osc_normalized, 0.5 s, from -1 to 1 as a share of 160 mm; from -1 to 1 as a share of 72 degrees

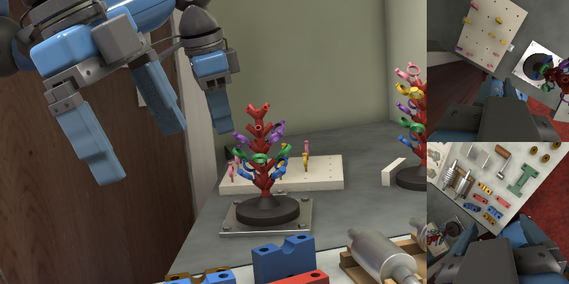R 433 -205 213, 34 1 -94, -46 -87 -18, 94. L 483 235 132, 12 12 -99, 21 -97 -10, 28. Base. Camera 548 -781 350, -8 97 -24, 99 5 -11

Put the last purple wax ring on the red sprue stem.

[0.000, 0.000, 0.000, 0.000, 0.000, 0.000, -1.00, 0.094, 0.748, -0.254, -0.067, 0.190, -0.182, 0.41, 0.000, 0.000, 0.000]
